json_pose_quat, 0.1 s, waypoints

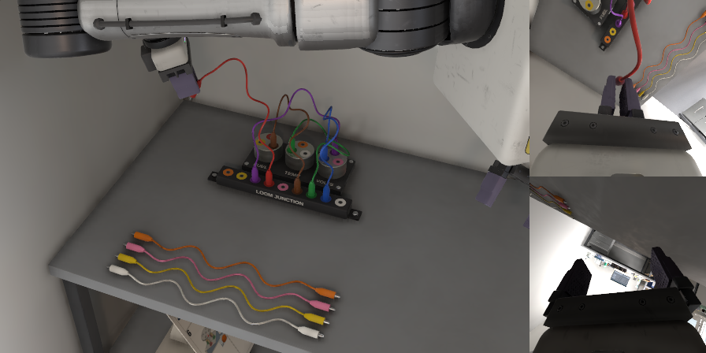R 126 -67 983, -36 61 -71, -31 -79 -52, 94. L 465 388 1100, -5 -27 -96, -99 17 0, 11. Base. Camera -582 568 1827, 71 -22 -66, -29 -96 0
{"right": {"position": [0.126, -0.067, 0.983], "rotation": [0.309, -0.919, 0.094, 0.225], "gripper": 0.094}, "left": {"position": [0.465, 0.388, 1.100], "rotation": [0.107, 0.639, -0.757, 0.087], "gripper": 0.011}, "base": [0.000, 0.000, 0.000]}

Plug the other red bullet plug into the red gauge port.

{"right": {"position": [0.126, -0.067, 0.984], "rotation": [0.307, -0.920, 0.093, 0.223]}, "left": {"position": [0.521, 0.312, 1.101], "rotation": [0.162, 0.527, -0.828, 0.102], "gripper": 0.000}}
